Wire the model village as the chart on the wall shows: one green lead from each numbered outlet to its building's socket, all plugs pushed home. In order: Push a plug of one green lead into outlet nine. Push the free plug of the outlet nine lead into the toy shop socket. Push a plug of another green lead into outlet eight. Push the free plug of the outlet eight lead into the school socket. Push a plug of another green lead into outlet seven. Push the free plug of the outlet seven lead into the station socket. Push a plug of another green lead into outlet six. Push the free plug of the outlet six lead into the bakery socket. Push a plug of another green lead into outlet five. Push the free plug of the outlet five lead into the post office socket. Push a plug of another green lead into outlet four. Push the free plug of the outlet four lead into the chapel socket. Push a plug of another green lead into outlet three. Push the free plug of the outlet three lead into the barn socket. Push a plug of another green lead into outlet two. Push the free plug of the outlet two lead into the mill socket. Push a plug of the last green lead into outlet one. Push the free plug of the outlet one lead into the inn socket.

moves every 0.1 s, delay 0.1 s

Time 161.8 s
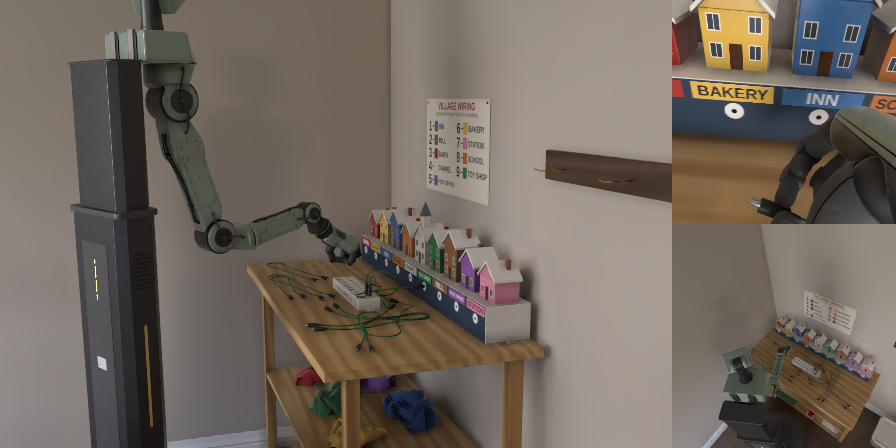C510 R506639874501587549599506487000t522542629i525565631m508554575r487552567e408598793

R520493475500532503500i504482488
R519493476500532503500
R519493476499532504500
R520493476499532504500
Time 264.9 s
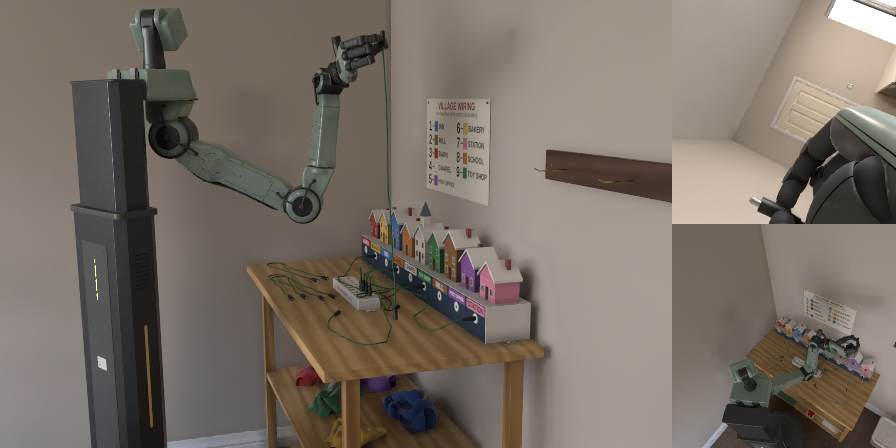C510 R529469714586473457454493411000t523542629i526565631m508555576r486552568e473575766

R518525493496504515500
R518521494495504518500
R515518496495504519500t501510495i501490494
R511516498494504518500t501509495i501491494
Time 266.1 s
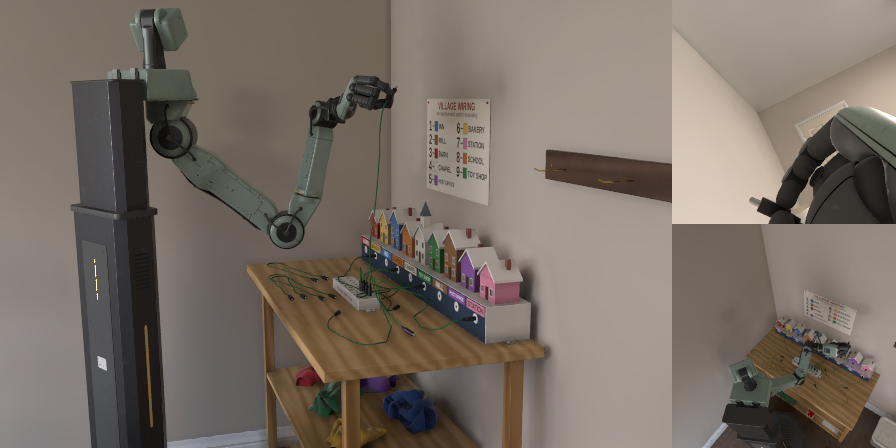C510 R531504736589517458475442422000t524542629i526565631m508555576r486552568e455598781

R482549554487492519500t502519489i502483488
R482551552486491520500t503520489i503482488
R483552550484491521500
R483553549483491522500
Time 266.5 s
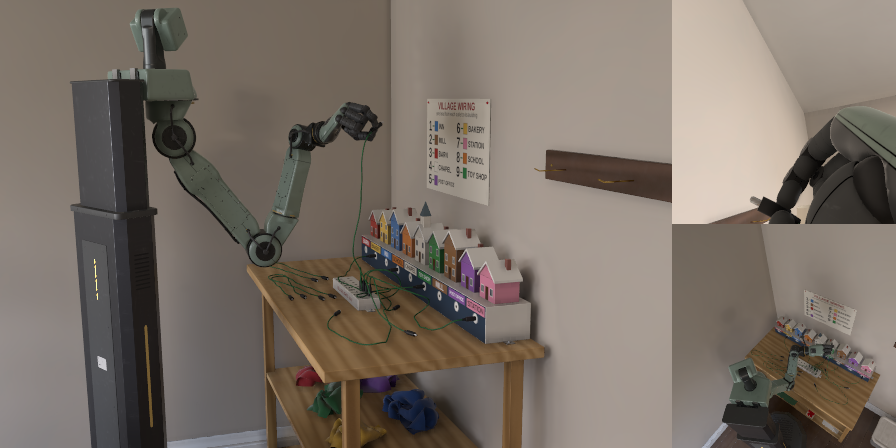C510 R523526760586535464503424435000t523542629i525565631m508555576r486552568e435612789

R481556547481490522500
R479558544479490523500
R476558540477490523500
R474559539475489523500
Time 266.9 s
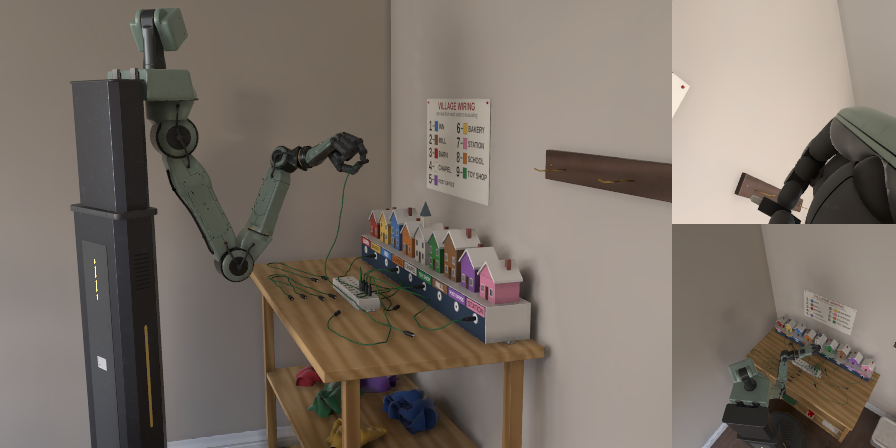C510 R514552780576552461538415463000t524542629i525565631m508555576r486552568e412622789

R474561540472487523500
R477562541470487524500
R485563542468488524500
R494566542467488523500
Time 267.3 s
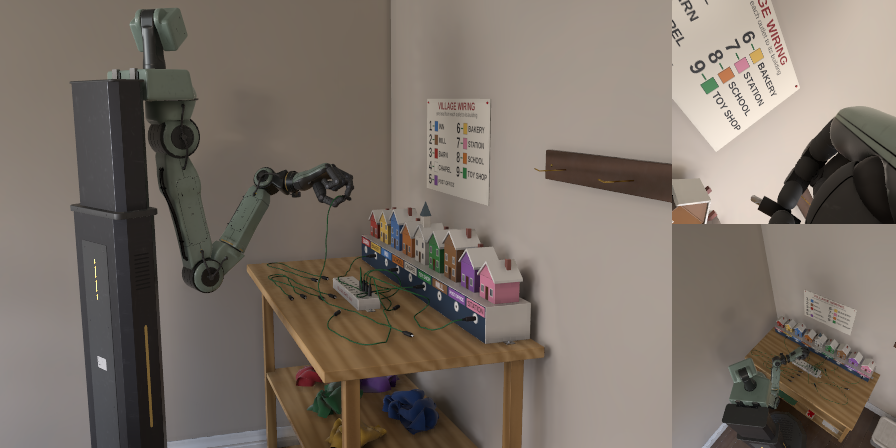C510 R503578797564557449570429508000t524542629i525565631m508555576r486552568e394626782

R505569538468490522500
R513570533470492521500
R519569525475495520500
R521566516480498518500
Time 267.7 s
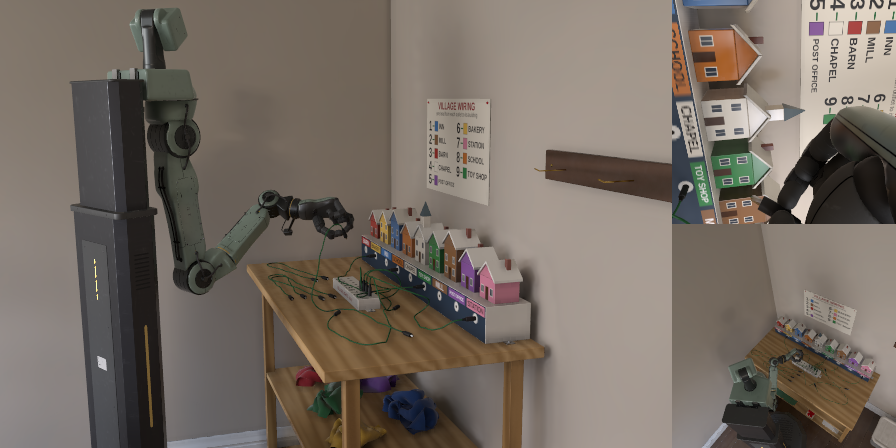C510 R506608812555548431584468544000t524542629i525565631m508555576r486552568e395626784

R521555500486502514500
R520541484492505510500
R515525481496505506500
R508513486499503503500
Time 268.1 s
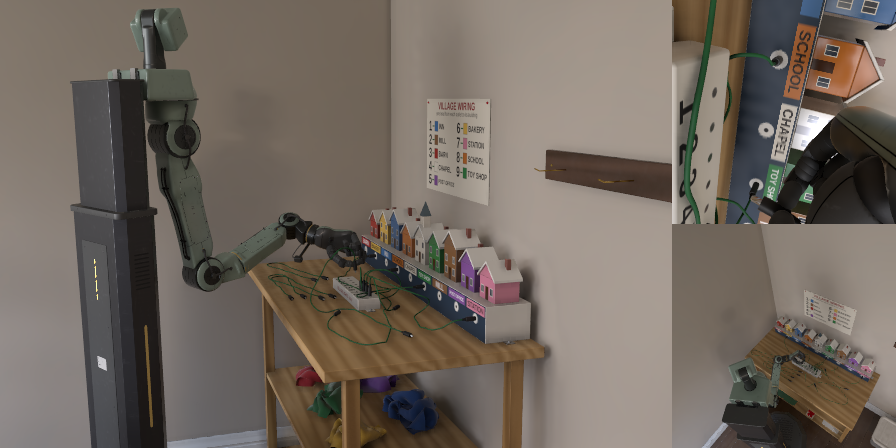C510 R514629810542542420590493543000t524542629i525565631m508555576r486552568e400625787

R503506493t502519489i504483488
R501502498t501515492i503486492m500500499r500500499
Rt501510494i502490494
Rt501509495i502491495
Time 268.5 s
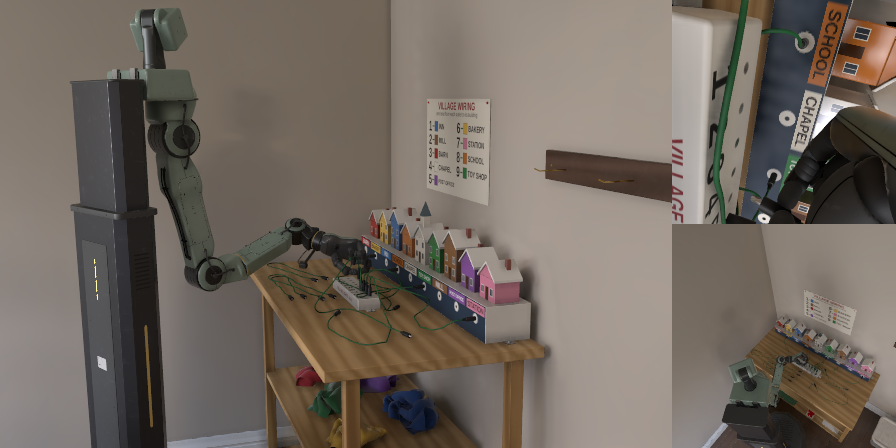C510 R515632807540543419591494542000t523542629i525565631m508555575r486552567e400625787

R500500500500501500500
Rm500500501
hold
hold
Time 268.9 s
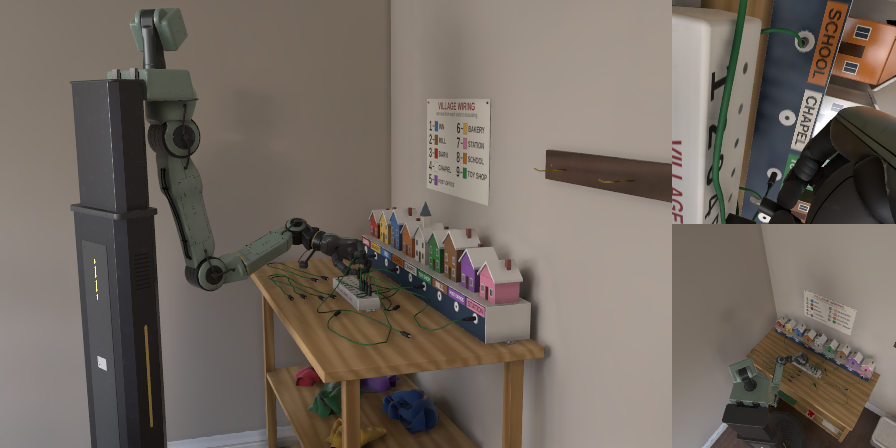C510 R515632807540543419591494541000t523542629i525565631m508555575r486552567e400625787

R500503500496499501500
R500507499492499502500
R500508499492500501500
R500507500496500500500
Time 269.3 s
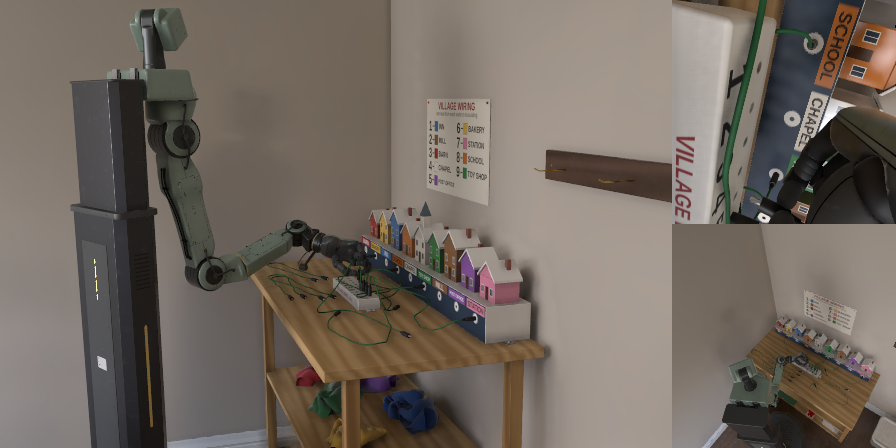C510 R515633806539537416591499542000t523542629i525565631m508555576r486552567e400625787

R500506500
R500505500
R499505500
R499505501
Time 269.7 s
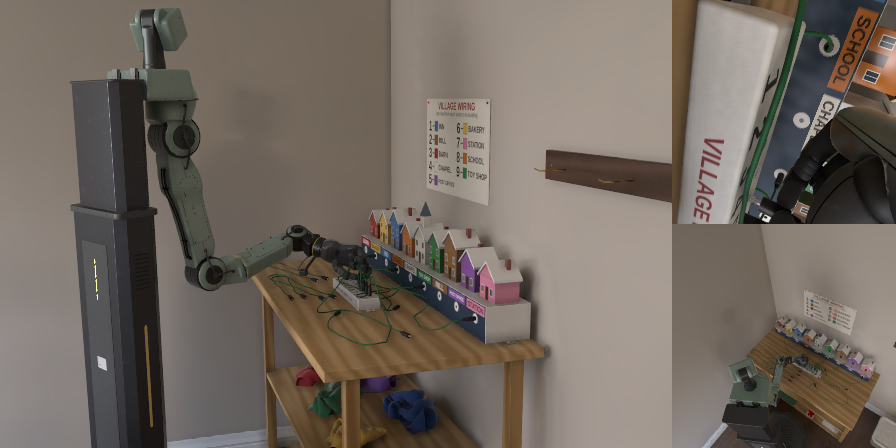C510 R515636806539535415591500542000t523542629i525565631m508555576r486552567e400625787

Rt501510495r500499501
Rt502512494i502489493
Rt502514493i502487492
Rt502516491i502485490
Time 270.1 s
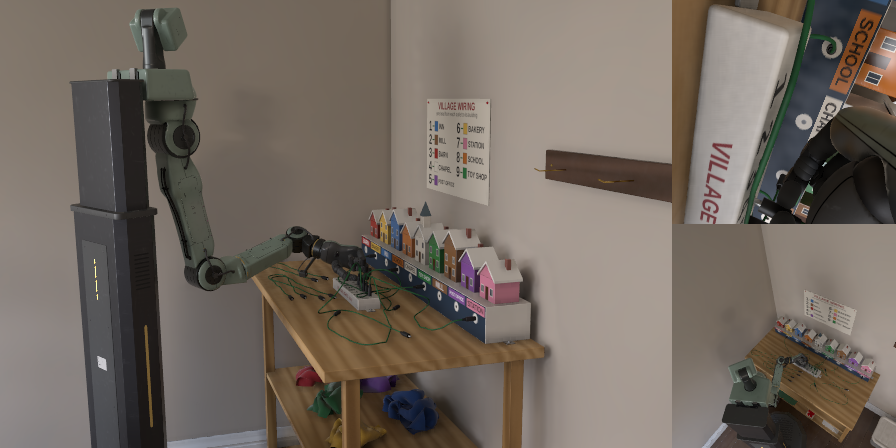C510 R515636807540535415591500542000t523542629i526565631m508555576r486551567e400625787

Rt503518490i502483489
R499502500499500501500t503519489i501481487
hold
hold
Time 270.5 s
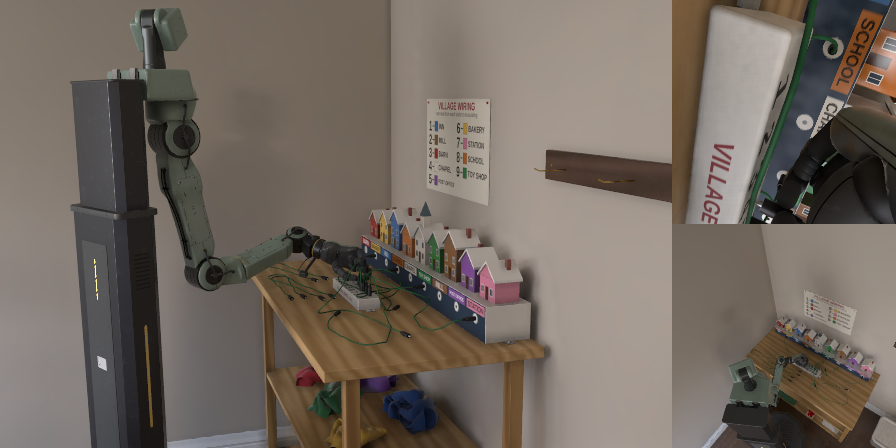C510 R515637807539535415591501542000t522542629i525565631m508555576r486551568e400625787

R500501500i504482488
hold
R500501501
R500502502
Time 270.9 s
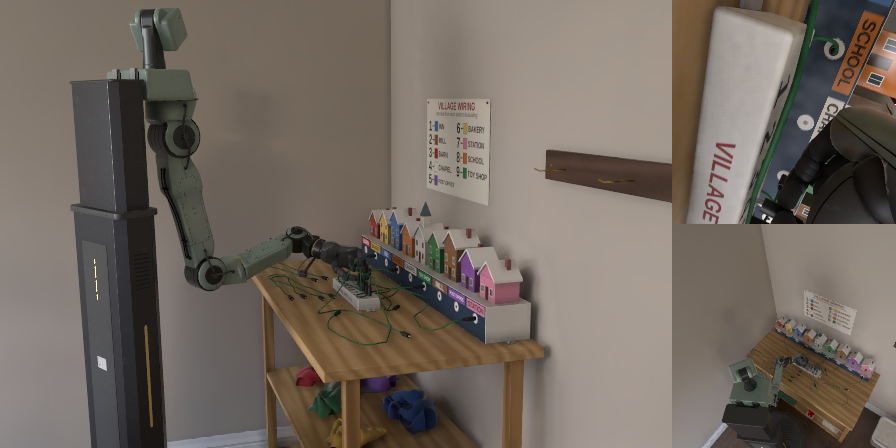C510 R515637807539535415591501542000t522542629i525565631m508555576r486551568e400625787

R500504501
R500506501
R500508501
R499510501
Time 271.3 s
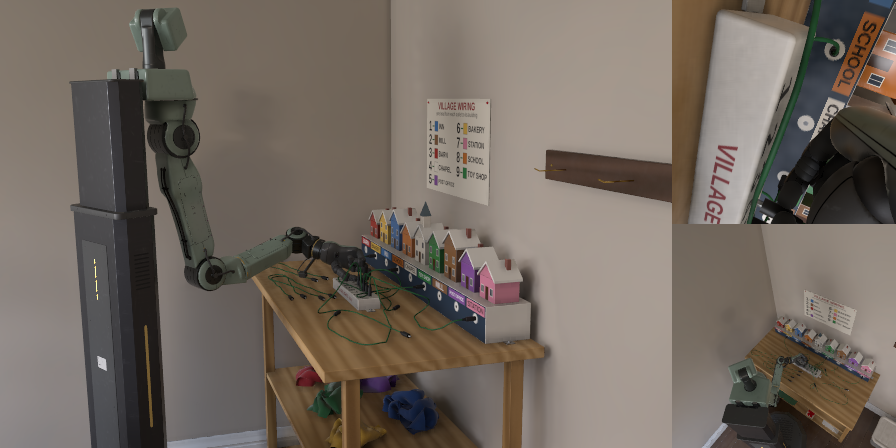C510 R515637807540535415591501542000t521542629i525565632m508555576r486551568e400625787

R499511500
R499513499
hold
R500509499
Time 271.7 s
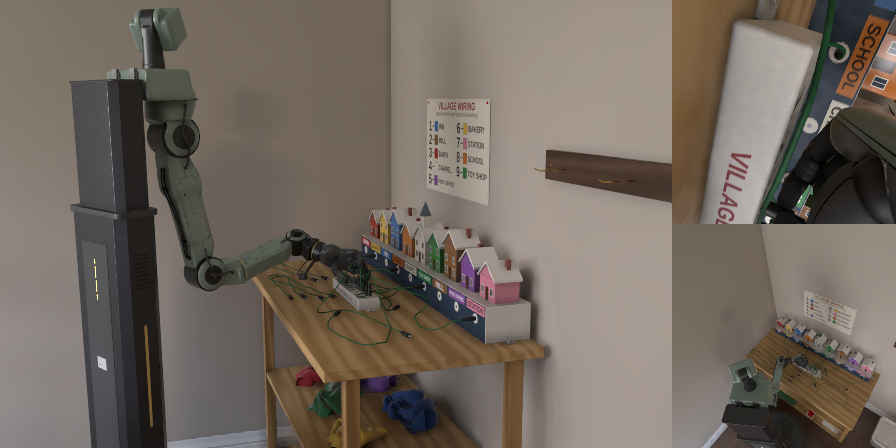C510 R515639807540535415591500542000t520543629i525566632m508555576r486551568e400625787

hold
hold
R500504499t503512494i503488493
R500501499t501502499i501498499
R500501499t499499500i499500500
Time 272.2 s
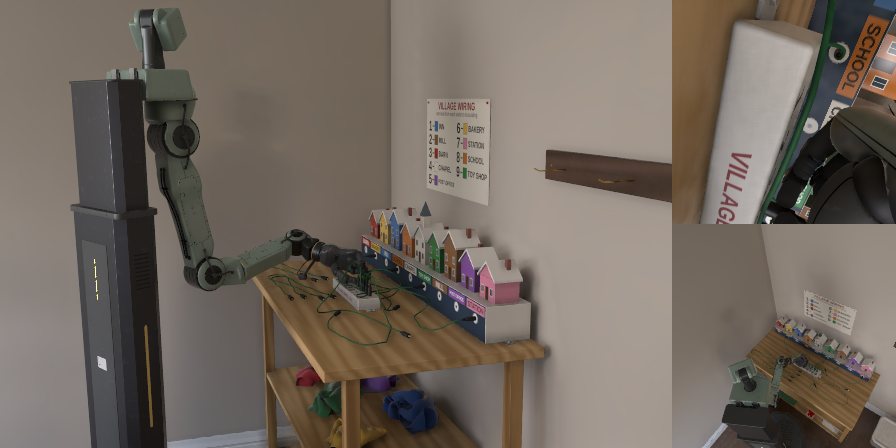C510 R515639807540535415591500542000t520542629i528566632m508555576r486551568e400625787

R499501499i497501500
Rt500499500i499501500
R500500500t500498500i499501499
R499499502t501495500i499504499
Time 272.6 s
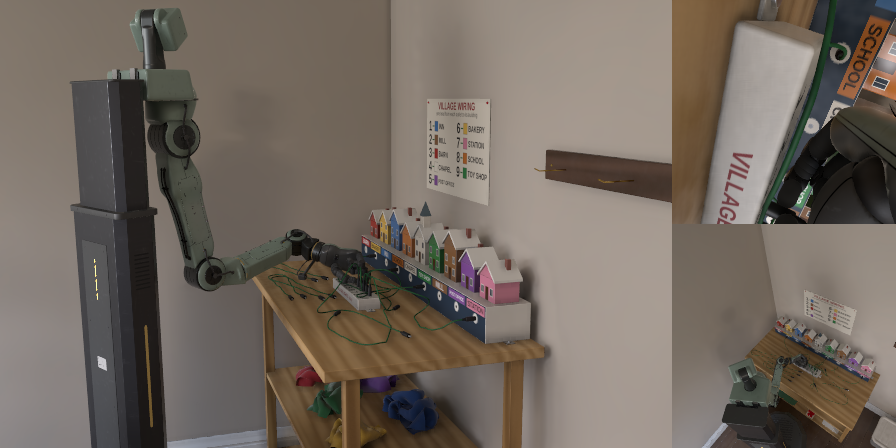C510 R515639807539535415591501542001t520541629i525567632m508555576r486551568e400625787

R497497506t501492500i498511498m500498506r500498505
R492493516t502491501i499512499m500498509r500499506
R487487524501501499500t502492500i499510499m500498509r500499506
R482474518504505496500t501496500m500500507r500499507
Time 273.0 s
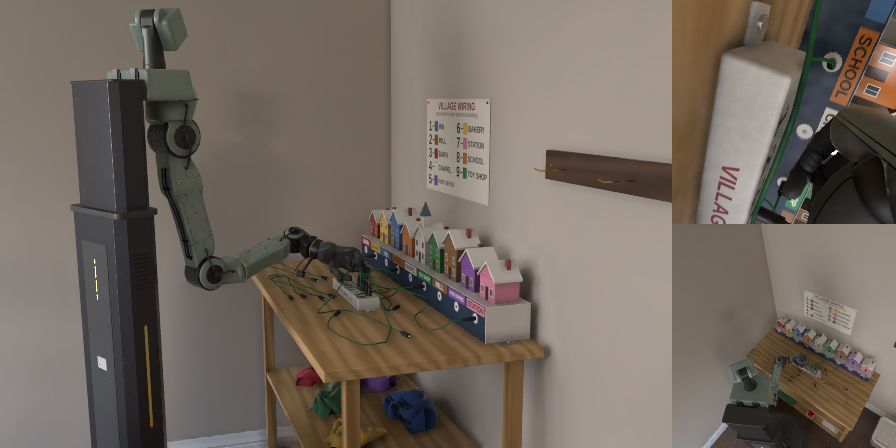C510 R511636814539535415591500542016t521531629i523580630m508552584r486550573e400625790

R479463504508509492500t501500500m500500505
R480463480512515487500r500499504
R484470459515520484500m500500502
R491478451516522482500r500500501
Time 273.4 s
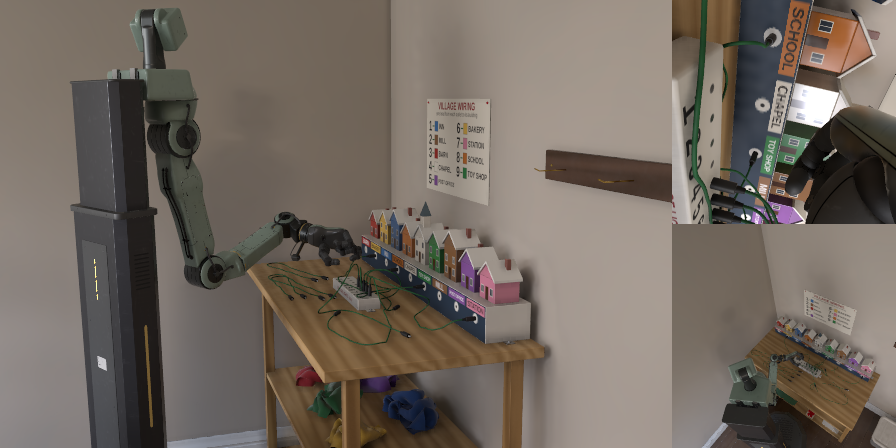C510 R502621807529544415595477521017t522531629i523582630m508552589r487548579e399625789

R497484450517522482500r500500501
R502489452516522482500
R505492453516522482500
R508494454516522481500
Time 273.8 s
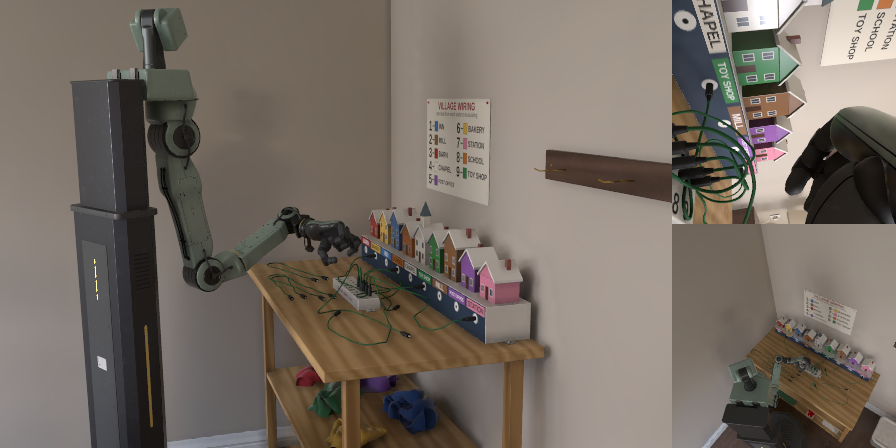C510 R502617786516559421585452481017t522531629i523582630m508552589r487548580e400625786

R509496455516522481500
R510498457516521482500
R511498457517521482500
R510498456517522482500
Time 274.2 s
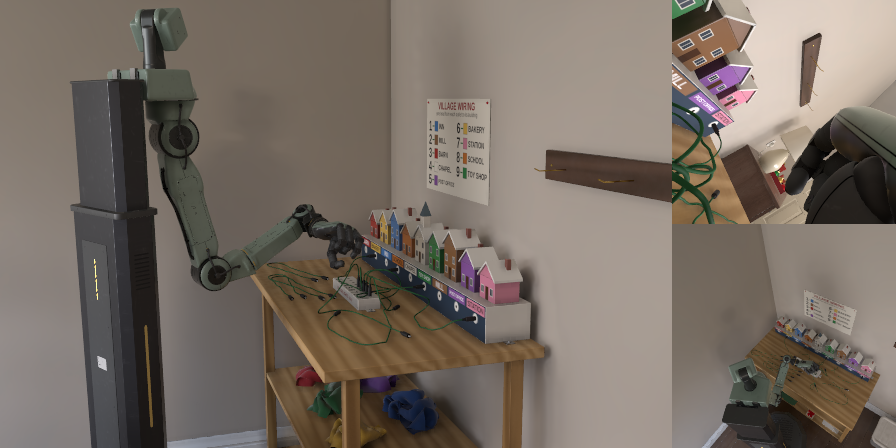C510 R505616768511574434558441444017t522531629i523582630m508552589r487548580e407624785

R510498457516522481500
R511500457516521481500
R512502456517521482500
R514505456517521482500
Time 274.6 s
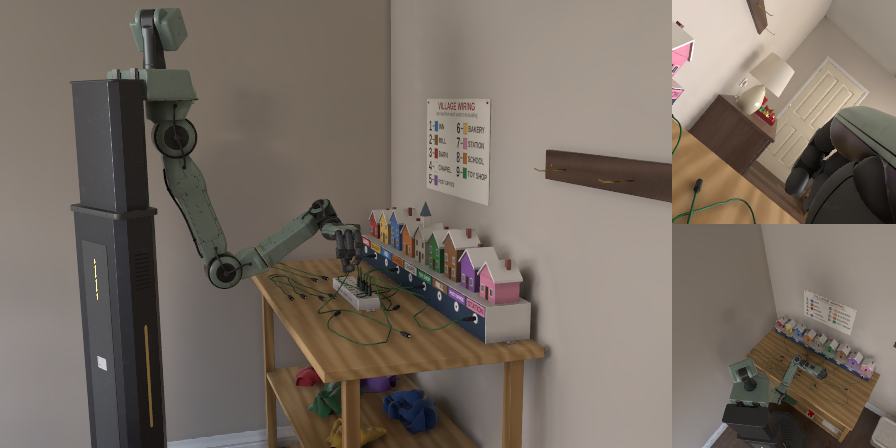C510 R510617749515585450518448416017t522531629i523582630m508552589r487548580e416621783

R517508457516521482500
R520513459516522482500
R523519461517522481500
R528527463517521481500
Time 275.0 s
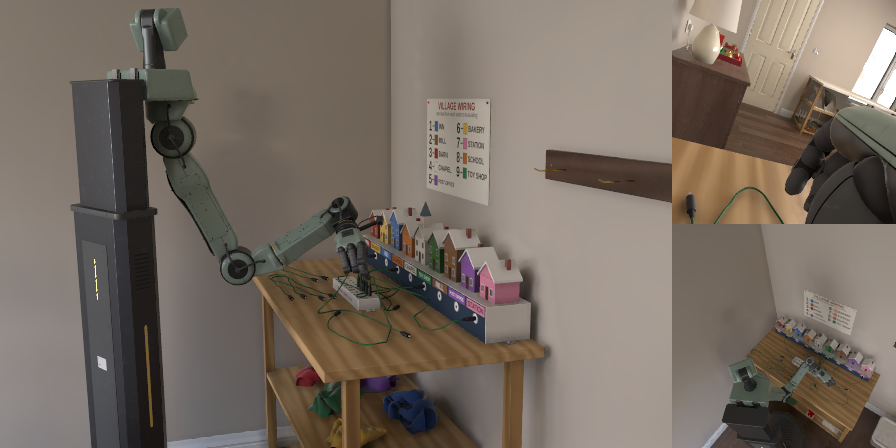C510 R519623732527590466477472407017t522531629i523582630m508552589r487548580e428617777

R530533467516520483500
R525536475513516486500
R518536483509511489500
R509526491505506494500
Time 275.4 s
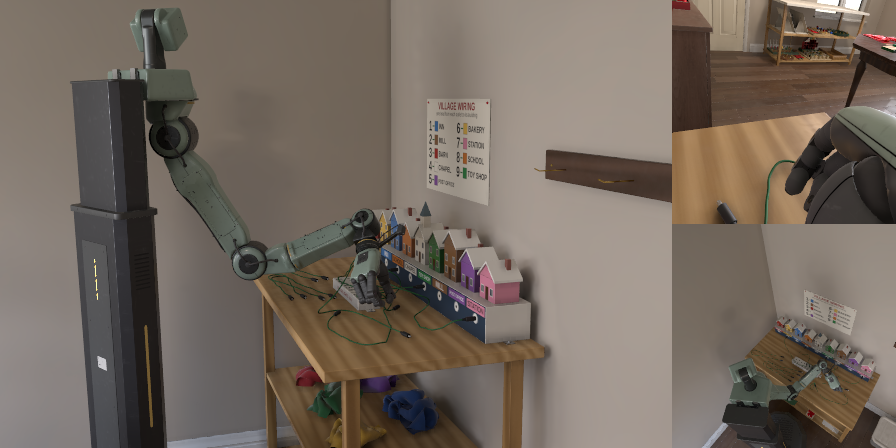C510 R530638721539589475451497413017t522531629i523582630m508552589r487548580e437613770

R502514497
hold
R499502500
R500501500
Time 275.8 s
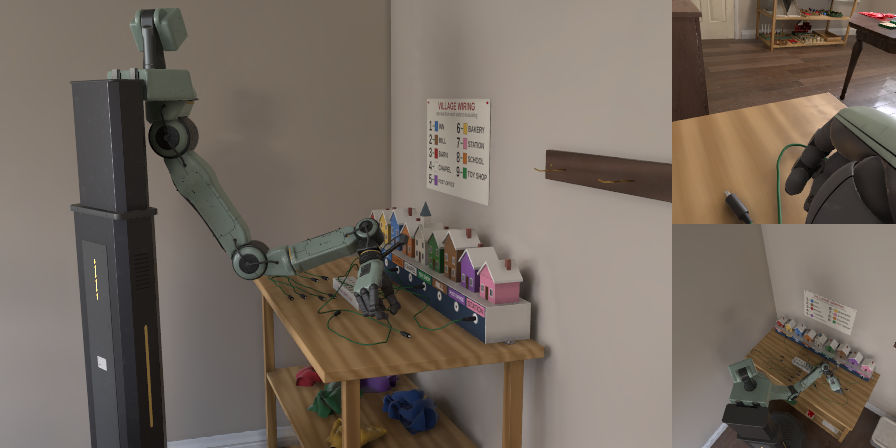C510 R531642720540588476449500414017t522531629i523582630m508552589r487548580e437613770

hold
R501500499
R505502496
R510505492
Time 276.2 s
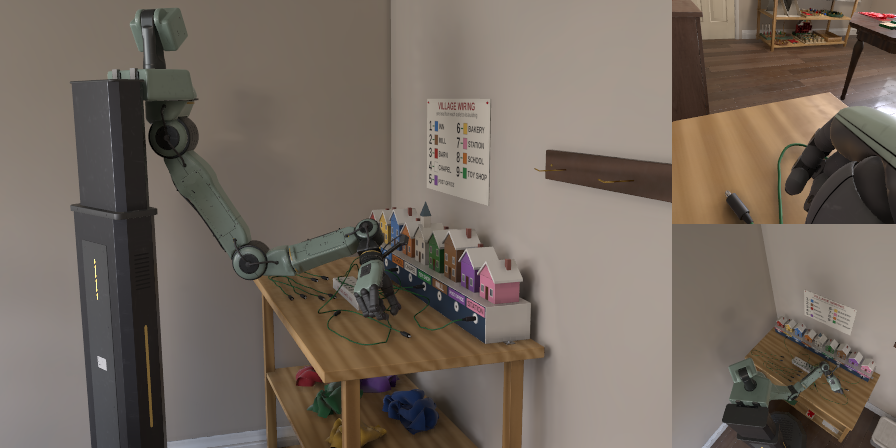C510 R532643719540588476450500414017t522531629i523582630m508552589r487548580e437612770

R517509486
R521513483500500499500
R516516487
R508517493
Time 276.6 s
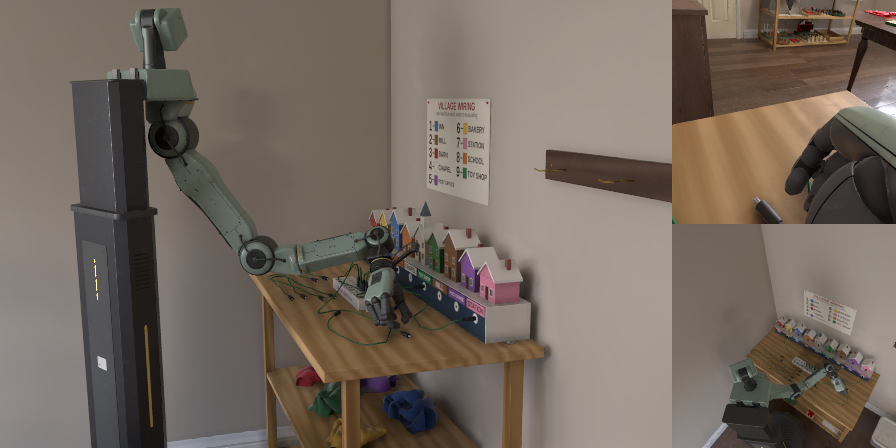C510 R539648713540588476449500414017t522531629i523582630m508552589r487548580e444608767

R503513498
R500508500
hold
hold
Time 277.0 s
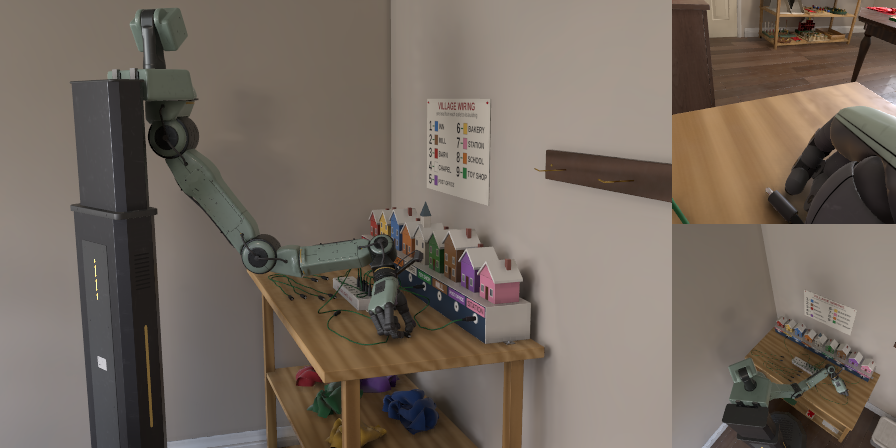C510 R540652712541588476449500414017t522531629i523582630m508552589r487548580e444608766

hold
R500501500t500503500i500497501
R500502500t500505500i501495501
hold
Ri500495500
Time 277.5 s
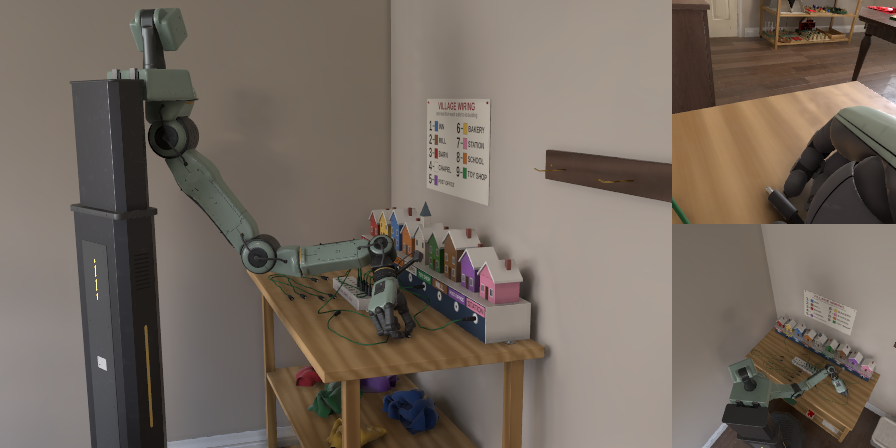C510 R540652713541588476449500414011t523535629i524577631m508552589r487548580e444608766

Ri500494500
Rt499502500
Rt499502500i501495500
Rt499503500i501494500
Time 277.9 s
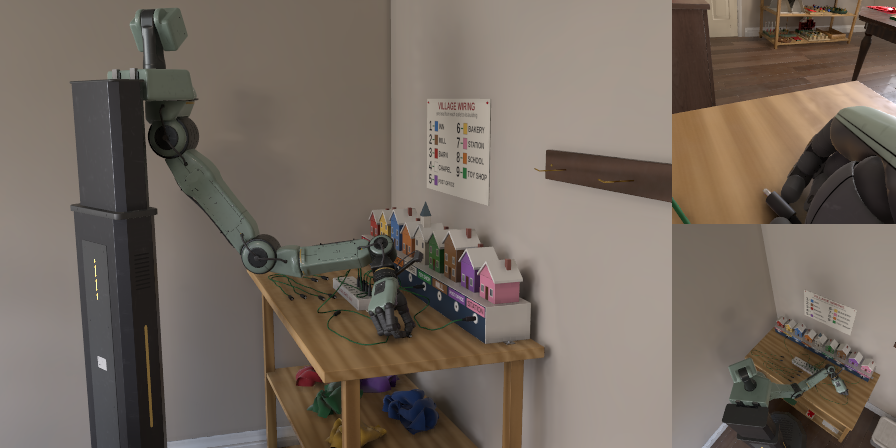C510 R540652713541588476449500414006t523537629i524572631m508552589r487548580e444608766

Rt499503500
Rt499503500i500494500
Rt500502499i501497498
Rt501509495i502491493m500500497r500500497
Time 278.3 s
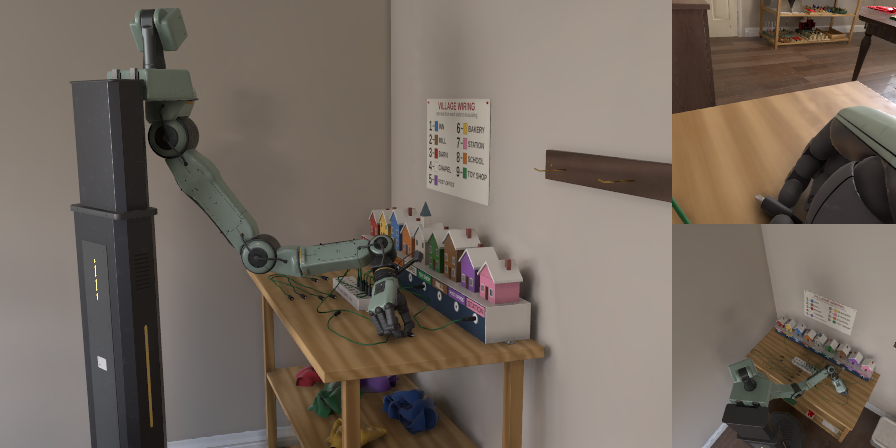C510 R540652713541588476449500414001t523539629i525566631m508552589r487548580e444608766

Rt501516491i503486489m500499496r500500496
Rt502515492i503487491
Rt501512495i502488494m500500496r500500497
Rt501507498i501492497m500500496r500500497
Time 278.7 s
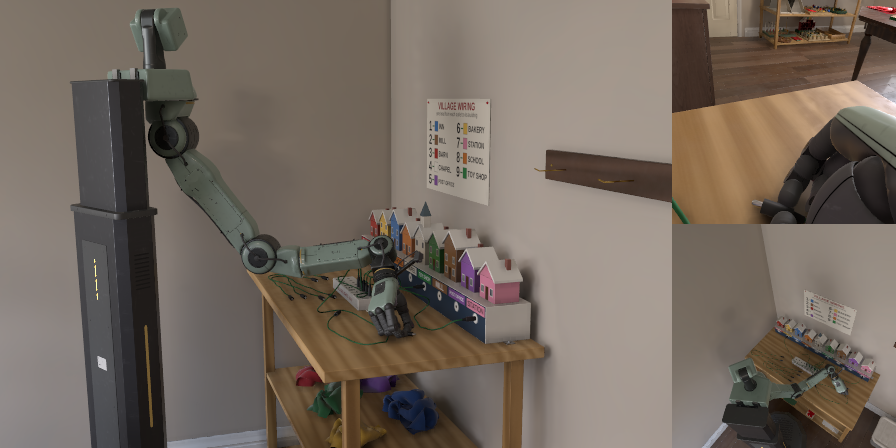C510 R540653712541588476449500414000t523541627i525565629m508552585r487549576e444608766

Ri501493497m500500496r500500497
R500501500m500500496r500501497
Rt501509496i501491495m500500496r500501497
Rt501511495i502489494m500500496r500501497
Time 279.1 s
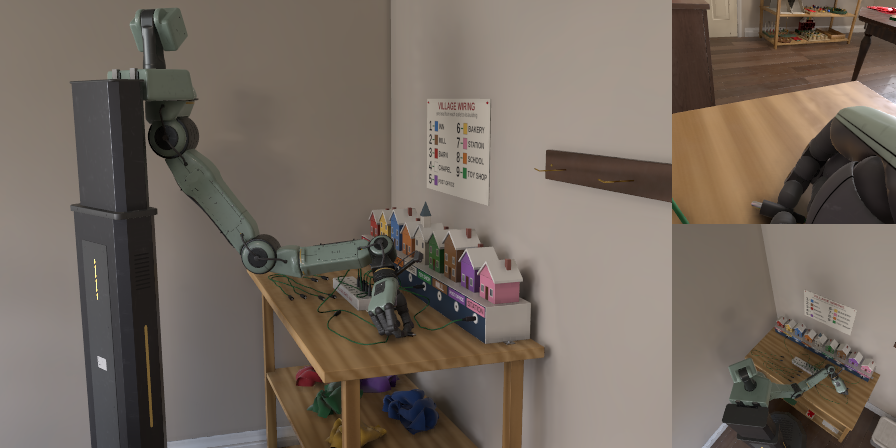C510 R540653712541588476449500414000t522541628i525565630m508552580r487549572e444608766

Rt502514493i503487492m500501497r500501497
R500498500t502516492i503485491r500501497
R500494501t503518491i504484489m500502499r500501498
R503483503501498500500t502516492i503485490m500501499r500502498
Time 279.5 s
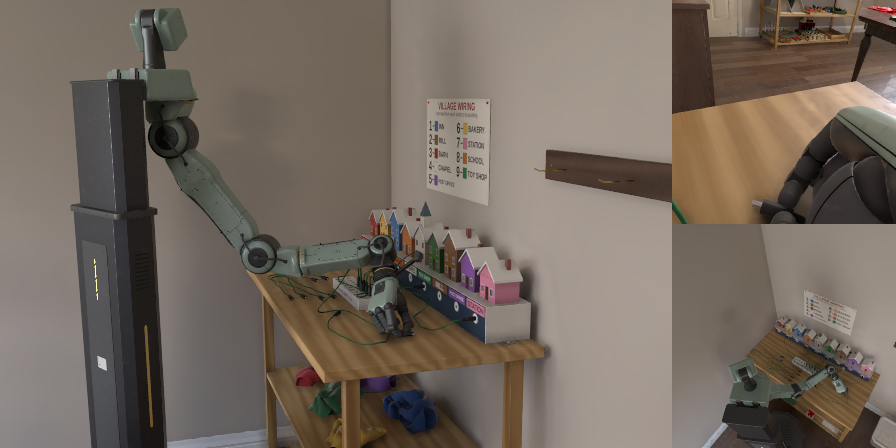C510 R540652713541588476449500414000t523541628i525565630m508553577r486551568e444608766

R507474506501494500500t502511495i503488493m500501498
R515471513503485501500t501507497i501492496m500501498
R523473520506475501500t501508497
R527477522508470501500i502492495m500500501
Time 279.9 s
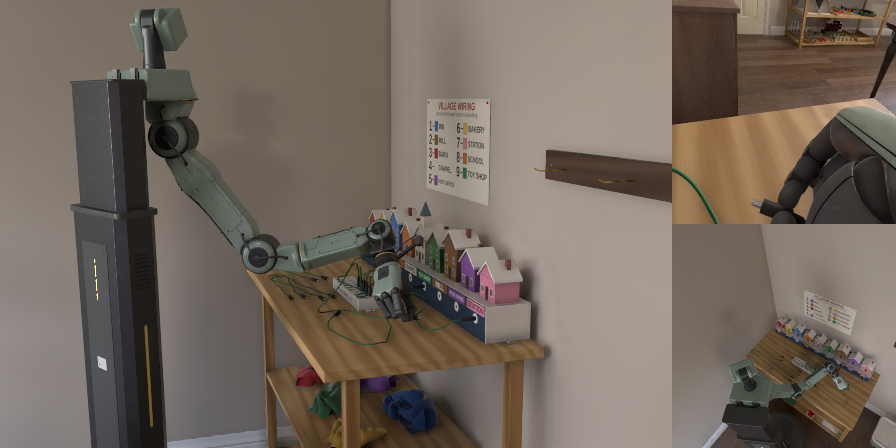C510 R547640719543590490470504405000t522541628i525565631m508555574r486552567e444607766

R528481522508469501500t502510495i502490494
R531487524508470501500t502512494i502488493
R534495524507472501500t503514493i503487492
R529509518505481500500t502516492i503485490
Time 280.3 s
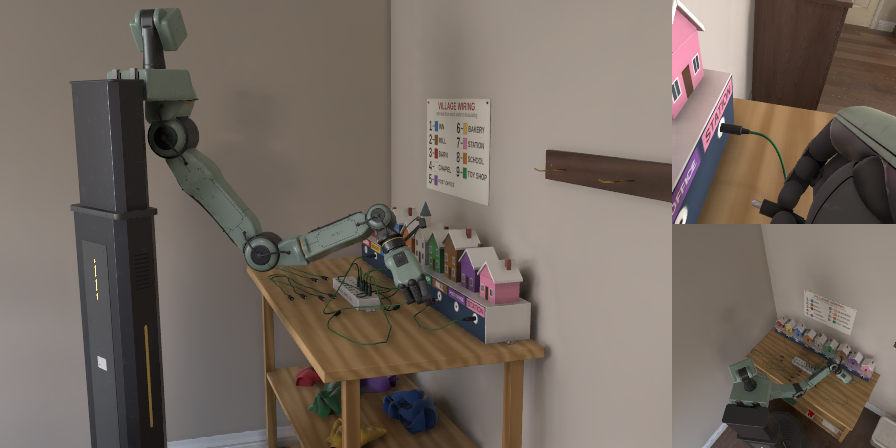C510 R560635730539590519514515402000t523541628i525565631m508554576r486552567e448604763

R520519509t503518491i504484489
R511517504501498499500
R505509501t503519490i504481488
R501504500
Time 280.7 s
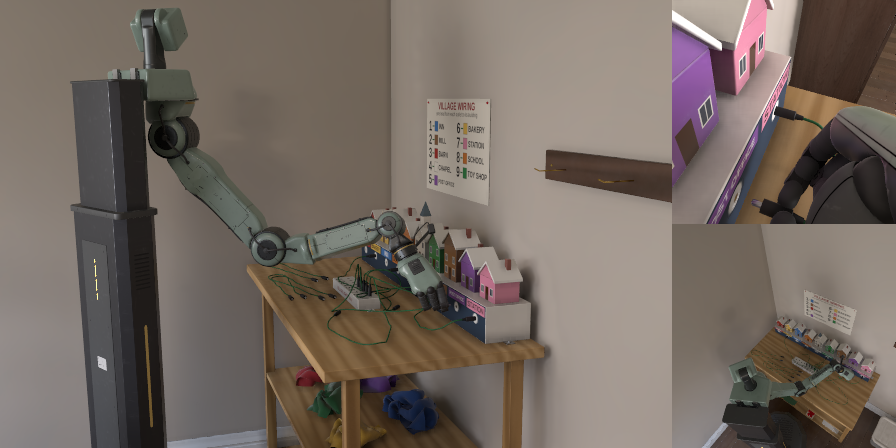C510 R566641733537590524521517404000t523541628i525565631m508554576r486552567e451601763

Rt502516493i503485491m500500499
Rt502512495i503489494r500500499
Rt502509496i502491495
R500500500r499500500
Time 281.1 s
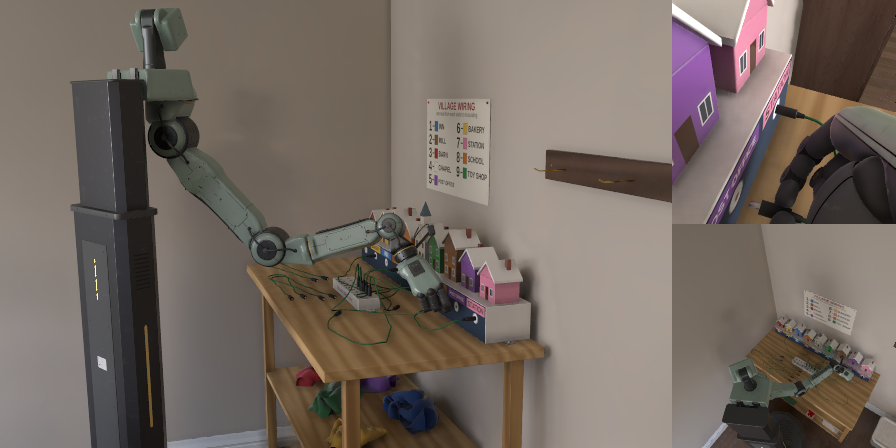C510 R566641733538589524521517404000t523541629i530565632m508554575r486552566e451602763

Ri497490494r500500501
hold
hold
hold
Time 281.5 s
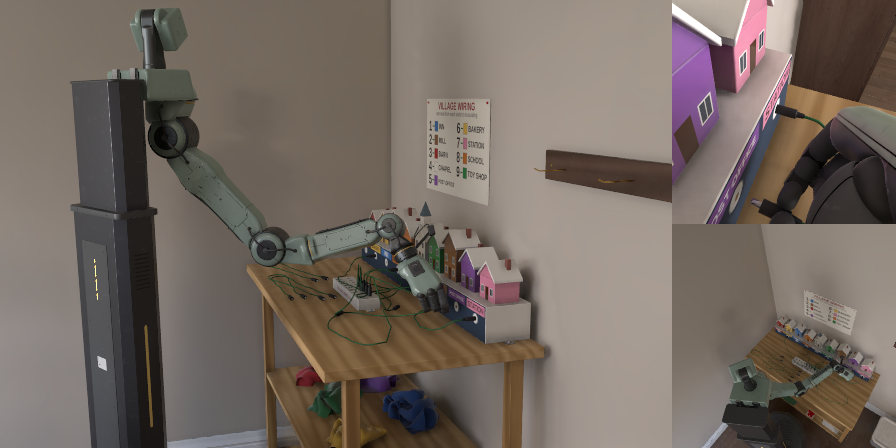C510 R566641733538589524521517404000t523541629i525565631m508554575r486552567e451602763

hold
R503500500499497503500
R506499500498494505500
R507499500499495505500t502511495m500500501
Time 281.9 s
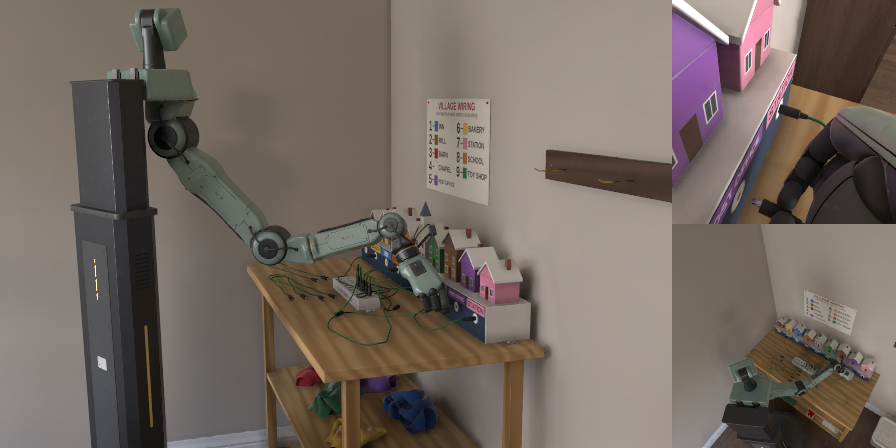C510 R568641733533591525525517405000t523541629i525565631m508554575r486552567e453599762

R506500500499497503500t502510496i502491495
R505499501
R505499502500499500500
R505499502
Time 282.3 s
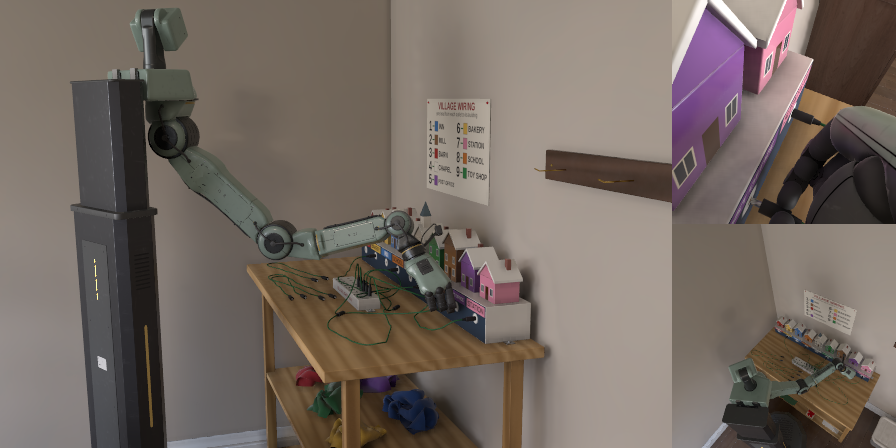C510 R570641733530592525527517405000t523541629i525565632m508554576r486552567e457596762

R505499501t502510495i502490494
Rt502512494i502488493
Rt503514493i502486491
Rt503516491i502484489
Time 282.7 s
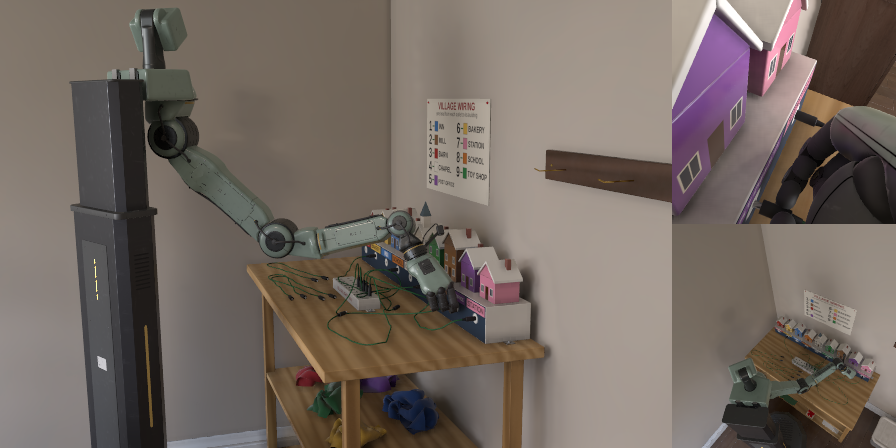C510 R571641733530592525527517405000t522541629i526565632m508554576r486552567e457596762

Rt504518490i503483488
Rt504520489i503481487
R503499502
R503499503
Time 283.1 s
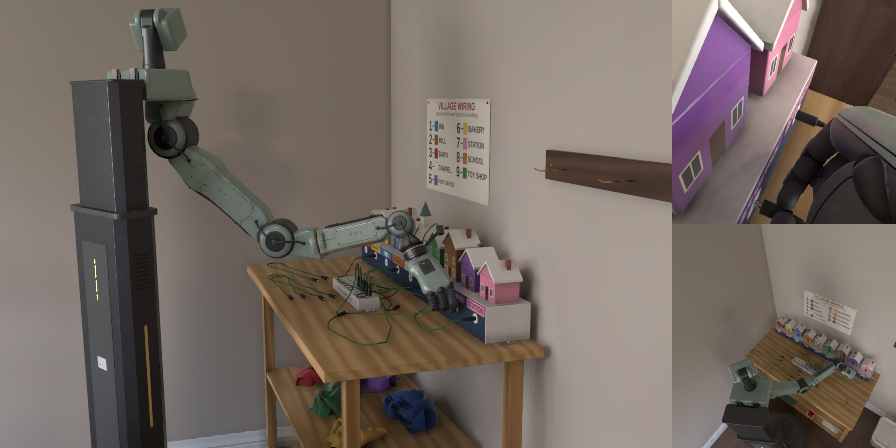C510 R571641733530592525527517405000t522542629i525565632m508554576r486552567e457595762

R505498503
R506498504
R508497505
R510497506
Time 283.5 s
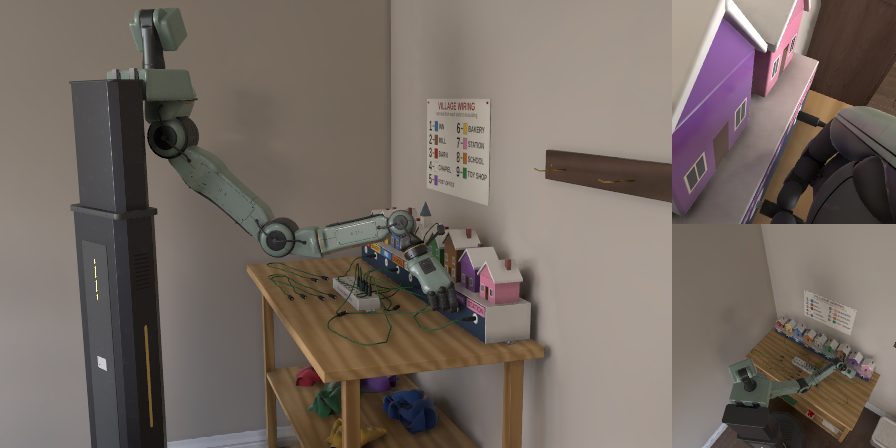C510 R571641734529592525527517405000t522542629i525565632m508554576r486552567e458595762

R512497506
R512498506
R510497506t503519489
hold
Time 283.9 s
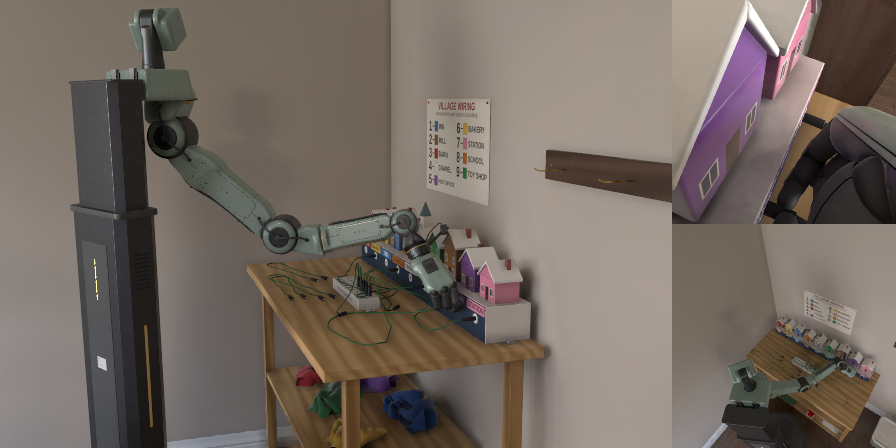C510 R573641734529592525527517405000t520542629i525565632m508554576r486552567e460593762

hold
hold
R503497504t504514493i503485490
R500497503t502505498i501494497
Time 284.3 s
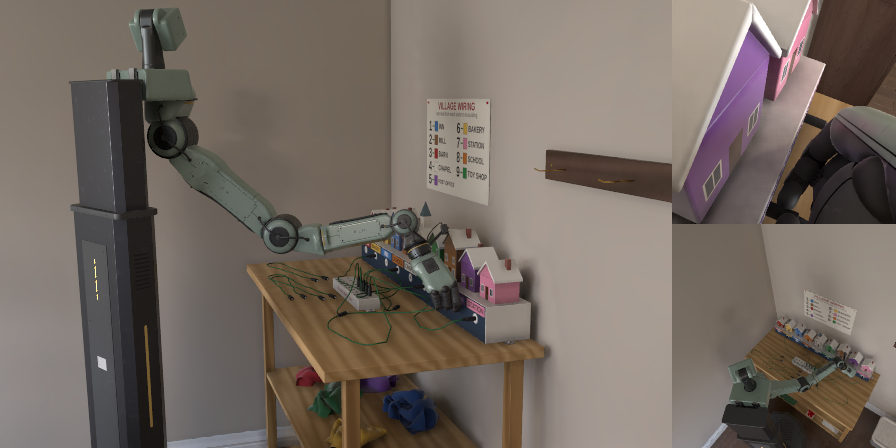C510 R573641734530592525527517405000t519542628i525566632m508554576r486552567e460593762

R500498502t500499500i499500500
Ri499500500
Rt500498500i500501500
R500500502
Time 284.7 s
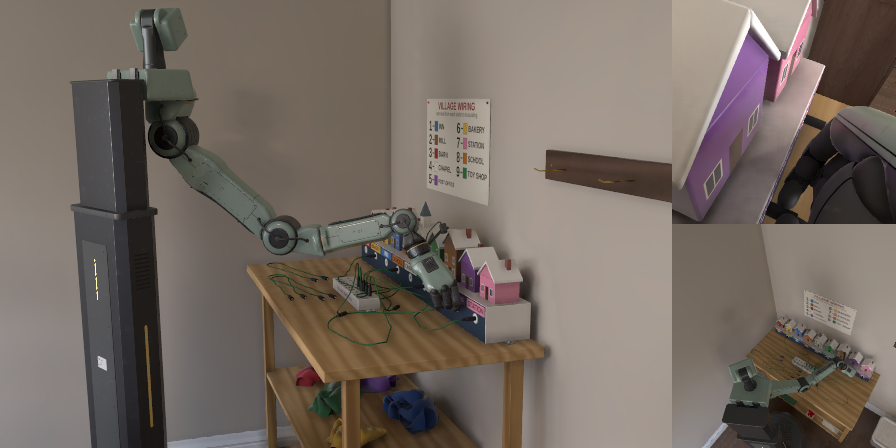C510 R573640735530592525527517405000t519541628i524568633m508554576r486552567e459593762

R499498501t500496500i500502499
R497495500t501494500i499508498m500499504r500498504
R494487497t502491500i499513497m500498508r500498506
R491479494t503490500i499513498m500498509r500499506
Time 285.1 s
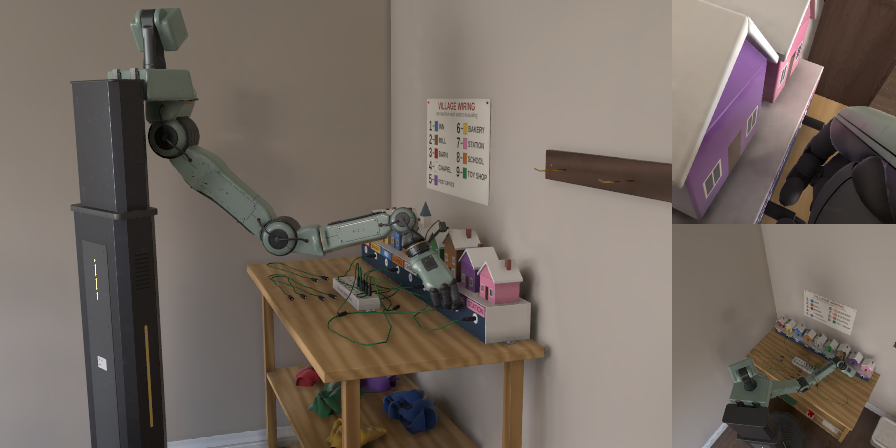C510 R572637735530592525528517405010t520535628i524575631m508553580r487551570e458594762

R488474494t502490501i499510500m500500508r500499507
R487472494t501492501i499506500m500500506r500499506
R490479496t500496500r500498505
R494488498t501500500
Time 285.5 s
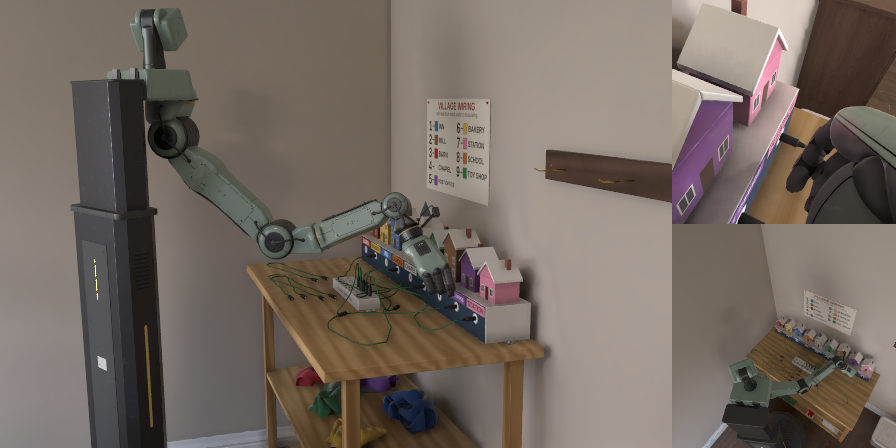C510 R567627732530592525527517405025t522525629i522585630m508552589r487549578e456596761

R498495499
Rr500500501
Rt500501500
hold
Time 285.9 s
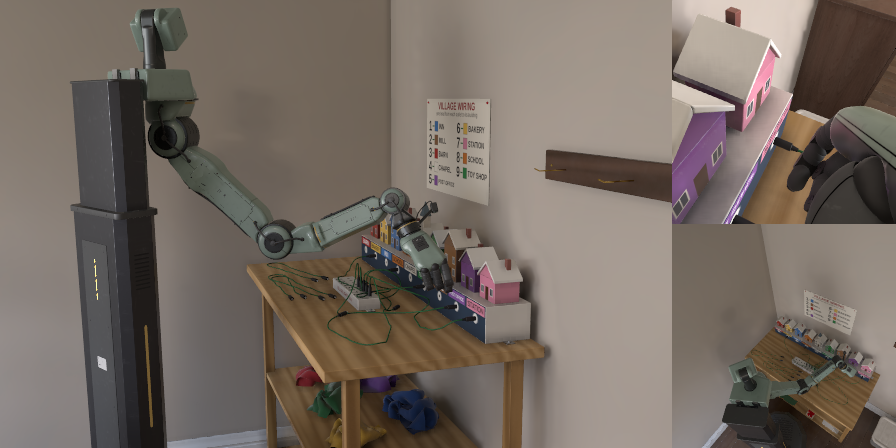C510 R566625732530592525527517405024t522526629i522586630m508552589r487548580e456596761

Rm500500501
R500496500e500496500
R500490500e500490500
R500484500e500483500
R500479500e500479500
